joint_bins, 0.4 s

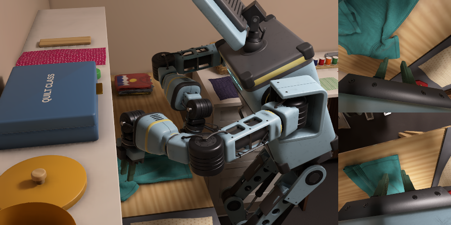R joints 111 -3 -97 106 73 -89 110, 357 96 91, 21 1 -98, -1 100 1, 34. L joints 111 30 -92 89 75 -85 87, 578 162 95, 17 8 -98, -45 89 0, 34. Torso joints 420. Base. Camera 601 1244 990, -13 -85 -52, -99 16 -1

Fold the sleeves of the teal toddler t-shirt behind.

121 123 120 121 119 133 129 79 122 121 125 111 131 129 163 78 128 128 128 128
